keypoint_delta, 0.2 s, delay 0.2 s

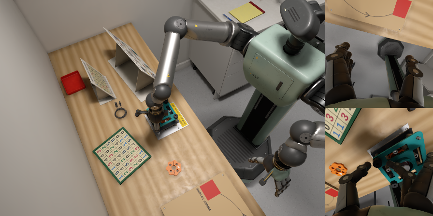R -66 1098 568, 0 100 6, 0 -6 100, 36, tips 0 -28 145, 23 102 129, 0 26 147, -23 103 129. L 368 946 256, 0 100 0, -60 0 80, 126, tips 0 76 145, 23 -74 147, 0 -74 147, -23 -74 147. Base. Camera 1222, -3 86 51, 100 4 0

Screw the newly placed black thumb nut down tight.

R504502502530499520446500468t500500500i500500500m500500500r500501499 L500500500 B500500500
